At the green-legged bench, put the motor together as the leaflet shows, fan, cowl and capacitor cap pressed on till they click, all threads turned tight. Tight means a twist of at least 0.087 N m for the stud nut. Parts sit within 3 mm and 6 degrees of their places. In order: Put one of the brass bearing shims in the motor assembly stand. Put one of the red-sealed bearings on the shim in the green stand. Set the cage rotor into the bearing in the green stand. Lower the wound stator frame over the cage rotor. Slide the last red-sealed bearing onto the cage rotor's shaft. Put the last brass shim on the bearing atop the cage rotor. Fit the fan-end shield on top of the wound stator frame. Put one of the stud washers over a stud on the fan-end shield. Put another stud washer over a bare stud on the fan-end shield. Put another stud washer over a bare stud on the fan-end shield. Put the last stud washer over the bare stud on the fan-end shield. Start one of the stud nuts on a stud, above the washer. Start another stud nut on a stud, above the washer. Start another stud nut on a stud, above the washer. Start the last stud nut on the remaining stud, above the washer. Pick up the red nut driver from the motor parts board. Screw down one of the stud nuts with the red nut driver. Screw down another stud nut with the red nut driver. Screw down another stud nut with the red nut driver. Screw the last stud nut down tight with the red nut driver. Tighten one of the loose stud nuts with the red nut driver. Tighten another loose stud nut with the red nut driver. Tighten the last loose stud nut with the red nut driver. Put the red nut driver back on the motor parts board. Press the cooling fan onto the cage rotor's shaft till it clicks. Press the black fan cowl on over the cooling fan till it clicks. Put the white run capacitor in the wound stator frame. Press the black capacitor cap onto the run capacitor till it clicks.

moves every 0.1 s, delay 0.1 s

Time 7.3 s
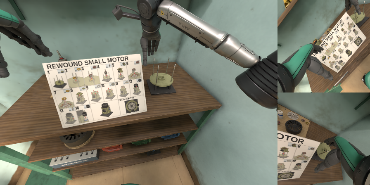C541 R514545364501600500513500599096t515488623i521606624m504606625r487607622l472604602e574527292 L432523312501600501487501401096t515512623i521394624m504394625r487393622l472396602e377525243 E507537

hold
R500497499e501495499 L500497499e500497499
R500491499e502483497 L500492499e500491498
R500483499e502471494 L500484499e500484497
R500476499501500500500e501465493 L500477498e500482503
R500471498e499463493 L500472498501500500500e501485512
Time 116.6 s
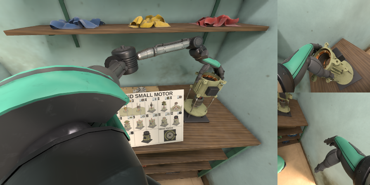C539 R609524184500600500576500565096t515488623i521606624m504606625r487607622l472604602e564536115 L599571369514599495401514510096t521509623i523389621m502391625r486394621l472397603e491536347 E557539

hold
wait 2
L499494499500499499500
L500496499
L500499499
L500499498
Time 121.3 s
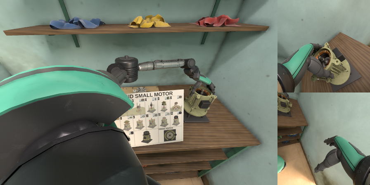C539 R609524184500600500576500565096t515488623i521606624m504606625r487607622l472604602e564535115 L599597369513599494401514509096t521509623i523389621m502391625r486394621l472397603e491545346 E557539

L499498498
L499500498
L499501499
L499500499
L499498499
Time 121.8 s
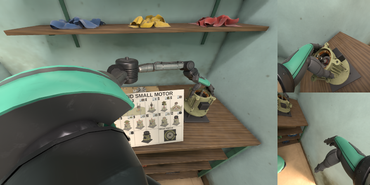C539 R609524184500600500576500565096t515488623i521606624m504606625r487607622l472604602e564536115 L599600369513599494401514509096t521509623i523389621m502391625r486394621l472397603e492546346 E557539

L499498499
L499498498
L500500498500500499500
L500502499
L500500499
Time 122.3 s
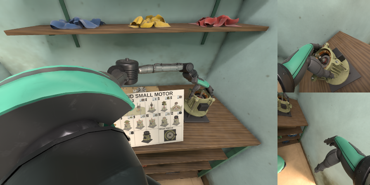C539 R609524184500600500576500565096t515488623i521606624m504606625r487607622l472604602e564536115 L600602369514599495401514509096t520509623i523389621m502391625r486394621l472397603e492548346 E557539

L499498498
L500498498e503499501
L500499499e502500500
L499500499e502500500
L499502499e501501500
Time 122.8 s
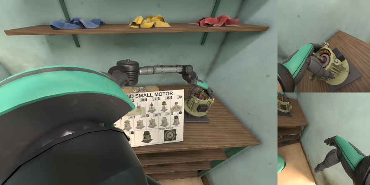C539 R609524184500600500576500565096t515488623i521606624m504606625r487607622l472604602e565536115 L600605369514599495401515509096t520509623i523389621m502391625r486394621l472397603e492549346 E557539

Le502501500
hold
L500494499
hold
hold
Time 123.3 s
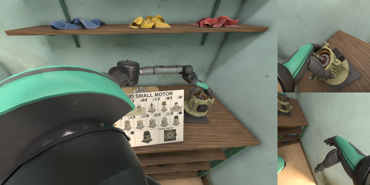C539 R609525184500600500576500565096t515488623i521606624m504606625r487607622l472604602e564536115 L600605369514599495401514509096t520509623i523389621m502391625r486394621l472397603e493549346 E557539

R499499498
hold
hold
L499494499
hold
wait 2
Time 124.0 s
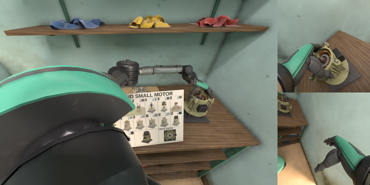C539 R609524184500600500576500565096t515488623i521606624m504606625r487607622l472604602e564536115 L599605369514599495401514509096t520509623i523389621m502391625r486394621l472397603e492549345 E557539

L500499499t498469503i498517505m501512502r501505501
L500499499500500500500t499493502i500504502m500503501r500501500
Lt500501500i500499500m500499500r500499500l500499500
Li500499499m500498499r500498500l500498499
Lt500499500i500499498m500498498r501498500l500497498
Lt500499500i500498498m500497498r500497499l500497498
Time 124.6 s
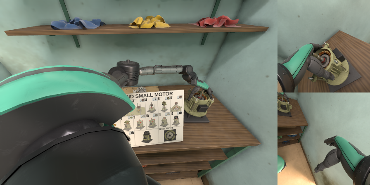C539 R609524184500600500576500565096t515488623i521606624m504606625r487607622l472604602e564536115 L600605369514599495401515509096t520513623i523388621m502390625r485393621l471397603e493549346 E557539

Lt499504499i500493496m501494496r501494496l500493495
Lt496513494i499488492m501490493r501492494l500491493
Lt497514491i498491493m502494494r501491494l500491493
Lt499508494i498496497m501497497r501493496l500493495
Lt497502498i499501501l500498498
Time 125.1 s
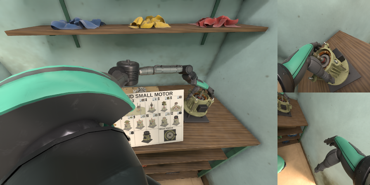C539 R609524184500600500576500565096t515488623i521606624m504606625r487607622l472604602e564536115 L600605369514599495401515509096t518523618i522378613m503380618r487384616l472386595e493549346 E557539

Li500503503
Li500504503m500501500
hold
L500498500t500499500i500502501
L500494500
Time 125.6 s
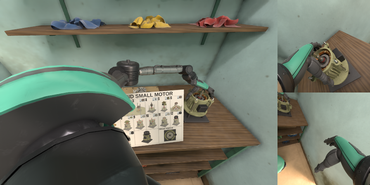C539 R609524184500600500576500565096t515488623i521606624m504606625r487607622l472604602e564536115 L600605369514599495401514509096t515526616i521380616m504381617r487380614l472387596e493549346 E557539

L500489500
L500483500
L500480500
L500481500
L499485500
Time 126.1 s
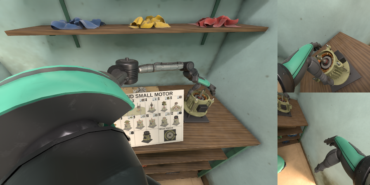C539 R609524184500600500576500565096t515488623i521606624m504606625r487607622l472604602e564536115 L600599369514599495401515509096t515525616i521381616m504381617r487380614l472387596e492547346 E557539

L499487500
L500490500
hold
hold
hold
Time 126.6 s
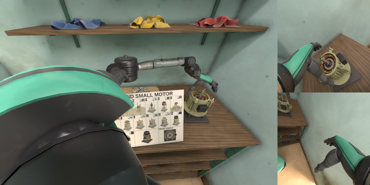C539 R609524184500600500576500565096t515488623i521606624m504606625r487607622l472604602e564536115 L600593369514599495401514509096t515525616i521381616m504381617r487380614l472387596e491545347 E557539

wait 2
L500500501
L501501502
hold
L501500500
hold
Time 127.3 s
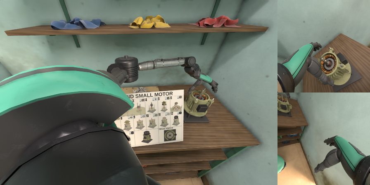C539 R609524184500600500576500565096t515488623i521606624m504606625r487607622l472604602e564536115 L600593369514599494401514509096t515525616i521381616m504381617r487380614l472387596e492545347 E557539

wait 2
Lt500498501i498503502m500512503r500505502
Lt501494504i496507505m500544498r500531504l500512507
Lt500490506i495511507m501565477r501570484l504549508
Lt503490506i496511506m503560456r502571460l506570484
Lt502493504r502545452l505559457
Lt499496502m502511479r502514469l504527457
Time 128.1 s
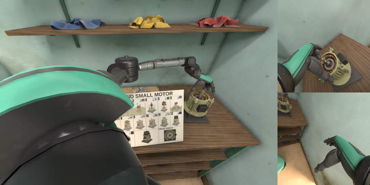C539 R609524184500600500576500565096t515488623i521606624m504606625r487607622l472604602e564536115 L600593369514599495401514509091t515518620i517389621m502436607r487432612l474418609e492545347 E557539

Lm499503492r501502486l501504476
Lt498499500m500501497r501501494l501500495
L498497501500499500500t500495501i500504501l500499496
L495491503500497500500t500490502i500509502
L490485507500493501500t500485501i500511501r500500499
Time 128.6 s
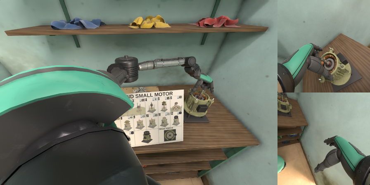C539 R609524184500600500576500565096t515488623i521606624m504606625r487607622l472604602e564536115 L600593369514599495401514508071t515512623i515396624m506457575r490460567l479461562e492545347 E557539

L483485512499488501500i500513497
L478490515499484501500t500492500i500511493
L475497517499482501500i500512486e473490504
L474503517499482501500t500500497i501511485e472491502
L474507516499481501500t500496494i500504493
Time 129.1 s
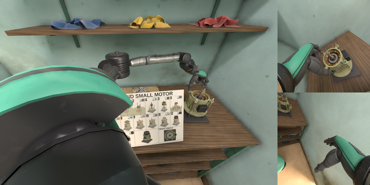C539 R609524184500600500576500565096t515488623i521606624m504606625r487607622l472604602e564536115 L593588375514599496401513490045t515496626i516414621m506457575r490460566l478461560e482541349 E557539

L475507515499481501500t500490486i500503495
L475508515499481501500t501489484
L475507515499482500500t500491492
L475508514498482500500t500492503i501510496m500500498r500500498l501500498
L475508513498482501500t500502500i500499500m499500500r500500499l501500500
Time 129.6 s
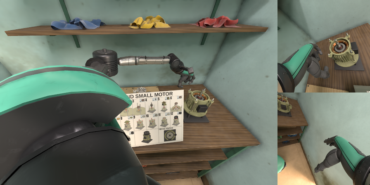C539 R609525184500600500576500565096t515488623i521606624m504606625r487607622l472604602e564536115 L580591383513599499410512458030t516485610i516423608m506457575r490460566l478461560e469539349 E557539

L475508512499481501500t499499498i500503499m500500499
L475507512499481501500t500502493i499494501m500500501r500500501
L475507512499481500500i500497501
L474507511499481500500
L475508510499481500500
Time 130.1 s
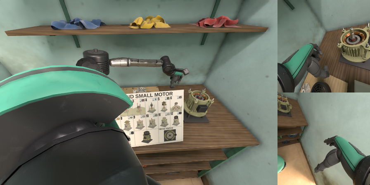C539 R609525184500600500576500565096t515488623i521606624m504606625r487607622l472604602e564536115 L567595390513599501428510431027t516482608i516425607m506457574r490460566l479461559e461539348 E557539

L475507510498481500500
L475508509498482500500
L475507508499482500500
L475507508499481500500
L475507507499481500500
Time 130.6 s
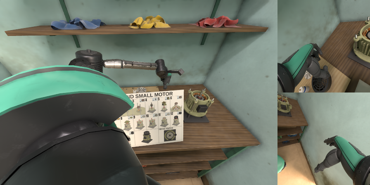C539 R609525184500600500576500565096t515488623i521606624m504606625r487607622l472604602e564536115 L552600395513599503458508410029t516483607i516423608m506457574r490460566l479461559e455539346 E557539

L475508507499481500500
L475508506499482500500
L476508506498482500500
L475508505499481500500
L475507505499481499500
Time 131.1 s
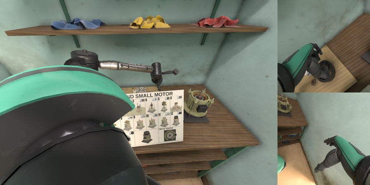C539 R609525184500600500576500565096t515488623i521606624m504606625r487607622l472604602e564536115 L539604398513599505489506401029t516483607i516423608m506457574r490460566l479461559e451538345 E557539

L475507503499482499500
L475507503499482500500
L475508502499481500500
L476508502499481499500
L476508501499481499500
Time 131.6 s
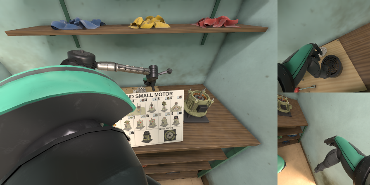C539 R609525184500600500576500565096t515488623i521606624m504606625r487607622l472604602e564536115 L527607400512599508523505403029t516483607i516423608m506457574r490460566l479461559e448538344 E557539

L475508501499482499500
L475509500499482499500
L475512500499481499500
L476516499500481500500
L476521498500481500500
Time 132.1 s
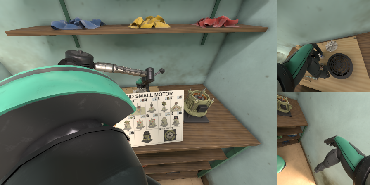C539 R609525184500600500576500565096t515488623i521606624m504606625r487607622l472604602e564536115 L514612401512599510553502415029t516483607i516423608m506457574r490460566l479461559e447538343 E557539

L476526497500482499500
L476529497499482499500
L478529497499483499500
L482527497500486499500
L486524497500490499500
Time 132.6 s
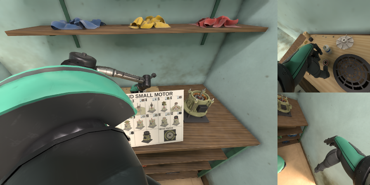C539 R609525184500600500576500565096t515488623i521606624m504606625r487607622l472604602e564536115 L502625399510599513577501436029t516483607i516423608m506457574r490460566l479461559e448541343 E557539

L490519498500493500500
L494513499500495500500e505502502
L497509499e505500502
L499505500500499500500
hold
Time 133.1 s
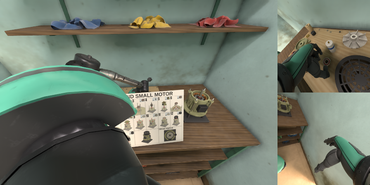C539 R609524184500600500576500565096t515488623i521606624m504606625r487607622l472604602e564536115 L497634399509598515584500446029t516483607i516423608m506457574r490460566l479461559e450542344 E557539

hold
hold
L500506501500499500500
L500513502
L501515502
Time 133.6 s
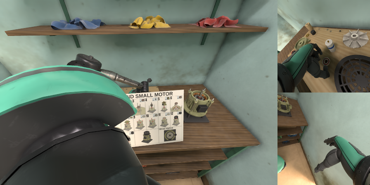C539 R609525184500600500576500565096t515488623i521606624m504606625r487607622l472604602e564536115 L497637399509598515585500447029t516483607i516423608m506457574r490460566l479461559e451543344 E557539

L500513501
L500509500
L500505500
L500502500
hold
